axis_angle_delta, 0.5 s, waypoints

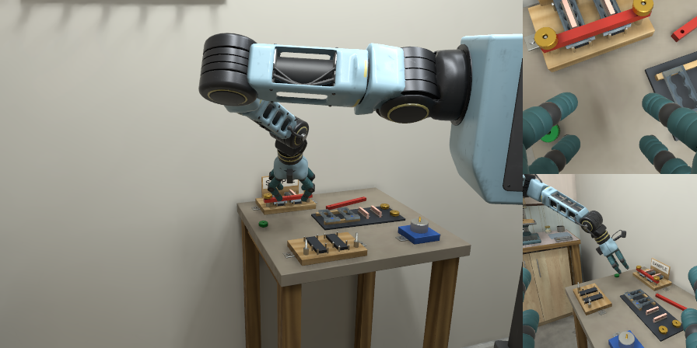R 337 -79 317, 7 100 -7, 100 -7 0, 112, tips 19 -66 131, 19 66 131, -19 66 131, -19 -66 131. L 421 442 100, 53 1 -85, 3 -100 1, 46, tips 19 31 131, 19 -31 131, -19 -31 131, -19 32 131. Base. Camera -623 359 468, 94 15 -29, 15 -99 -2

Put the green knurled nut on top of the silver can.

right position: 0.0 0.0 0.0
left position: 0.2 7.9 -5.4; rotation: 0.03 0.03 1.00 12.7; gripper: 4.7; thumb: 0.0 0.1 0.0; index: 0.0 0.0 0.0; middle: 0.0 0.0 0.0; ring: 0.0 -0.1 0.0
